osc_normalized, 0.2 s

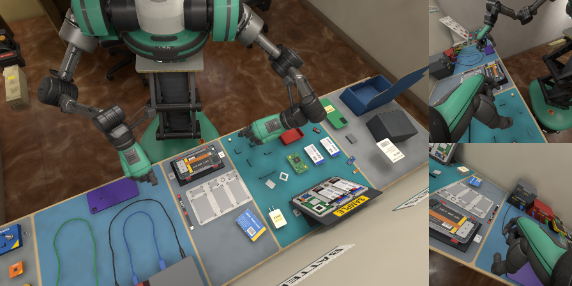R 526 -52 69, -6 16 -99, 94 35 0, 29, tips 15 16 108, 16 77 110, 6 43 74, -10 40 66, -21 39 59. L 410 285 107, -36 -15 -92, -37 93 -1, 49, tips 15 -3 124, 15 -90 125, 6 -44 74, -10 -40 66, -21 -39 60. Base. Camera 800 84 754, -47 9 -88, 9 99 6

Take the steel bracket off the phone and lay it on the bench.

[-0.076, 0.258, -0.002, -0.093, -0.040, -0.002, 0.46, 0.000, -0.014, -0.010, -0.006, 0.016, -0.005, 0.000, 0.006, 0.008, -0.003, -0.001, 0.011, 0.001, -0.001, 0.007, 0.000, 0.000, 0.000, 0.000, 0.000, 0.000, -0.01, 0.000, 0.000, 0.000, 0.000, 0.000, 0.000, 0.000, 0.000, 0.000, 0.000, 0.000, 0.000, 0.000, 0.000, 0.000, 0.000, 0.000, 0.000]
